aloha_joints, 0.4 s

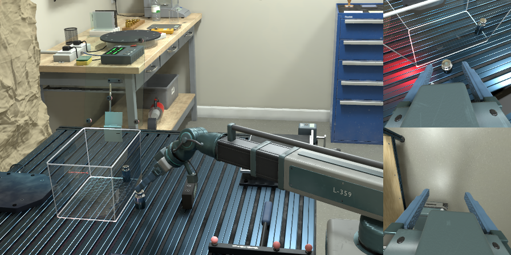R joints 0 154 189 0 -90 0, 794 -170 16, 0 0 -100, 0 -100 0, 80. L joints 60 66 95 -13 -46 19, 378 819 86, 20 68 -70, 96 -29 0, 66. Torso joints 565. Camera -1067 350 821, 91 21 -35, 21 -98 -4
[1.050, 0.066, 0.095, -0.227, -0.808, 0.323, 0.82, 0.001, 0.154, 0.189, 0.000, -1.572, -0.001, 1.00, 0.565]

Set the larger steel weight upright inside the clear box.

[1.050, 0.066, 0.095, -0.227, -0.809, 0.323, 0.82, 0.000, 0.153, 0.189, 0.000, -1.572, 0.000, 1.00, 0.562]
